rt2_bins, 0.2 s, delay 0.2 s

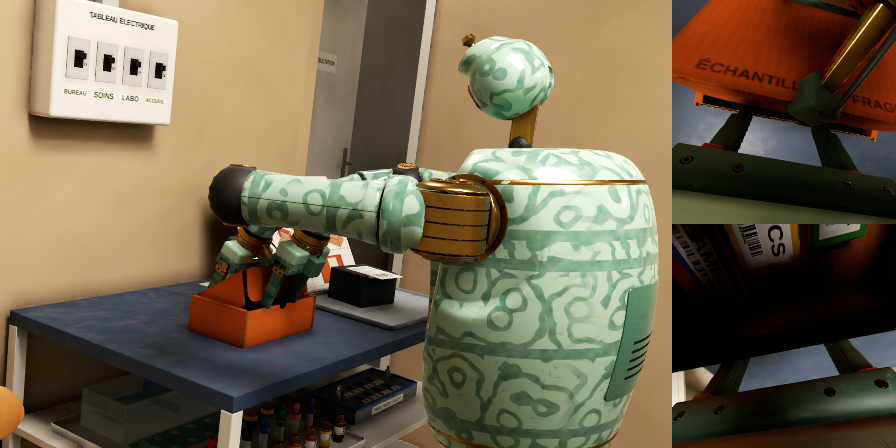R 637 -1 932, 40 2 -91, -3 100 1, 84. L 484 22 962, 38 0 -92, 0 -100 0, 70. Base. Camera -373 1201 1317, 53 -84 -14, -83 -55 12

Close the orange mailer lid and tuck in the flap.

0 131 128 126 128 125 127 59 115 128 139 129 135 128 93 128 128 128
